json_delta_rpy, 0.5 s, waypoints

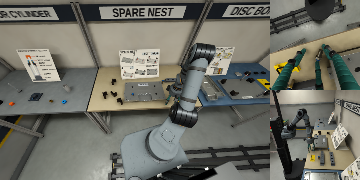R 370 -296 20, 0 0 -100, -21 98 0, 70. Base. Head -17 52. Camera 12 147 786, 59 -18 -78, -29 -96 0

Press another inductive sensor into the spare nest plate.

{"arm": {"position": {"x": 0.0, "y": 0.0, "z": -3.3}, "grip": 0.23}, "base": {"forward": 0.0, "left": 0.1, "turn_left": 0.0}}
